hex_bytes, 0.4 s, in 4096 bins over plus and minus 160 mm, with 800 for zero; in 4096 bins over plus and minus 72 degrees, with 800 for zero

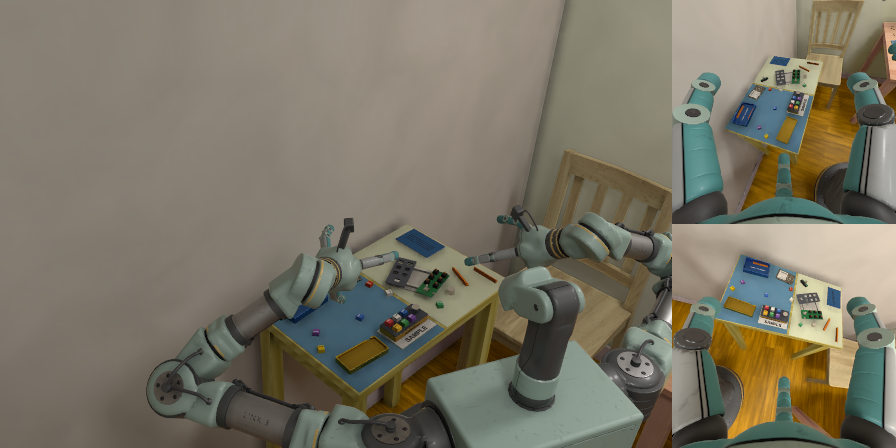R 363 848 1150, -54 61 58, 81 18 56, 142, tips 0 -82 147, 71 41 147, -71 41 147. L 55 812 1069, 36 45 82, 91 -35 -21, 142, tips 0 82 147, 71 -41 147, -71 -41 147. Base. Camera 1211, 1 56 83, 100 -2 0

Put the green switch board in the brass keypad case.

80982480C8007FE80100080080080080080080080080080080880181B8007FE7FE000800800800800800800800800800A9C56C8AF
